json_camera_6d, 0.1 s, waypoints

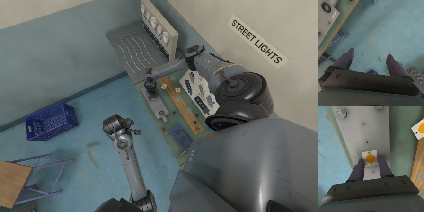R -54 -73 969, 0 33 94, 87 -47 16, 42. L -184 148 660, 0 35 94, -42 85 -32, 94. Base. Camera 1726, 0 -35 -94
{"right": {"position": [-0.054, -0.073, 0.969], "rotation": [-0.493, -0.820, 0.290, 0.870, -0.465, 0.162], "gripper": 0.042}, "left": {"position": [-0.184, 0.148, 0.660], "rotation": [0.905, 0.398, -0.148, -0.425, 0.849, -0.315], "gripper": 0.094}, "base": [0.000, 0.000, 0.000]}

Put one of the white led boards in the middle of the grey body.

{"right": {"position": [-0.054, -0.073, 0.968], "rotation": [-0.487, -0.824, 0.290, 0.874, -0.460, 0.159], "gripper": 0.049}, "left": {"position": [-0.184, 0.148, 0.660], "rotation": [0.905, 0.398, -0.148, -0.425, 0.849, -0.315], "gripper": 0.094}, "base": [0.000, 0.000, 0.000]}
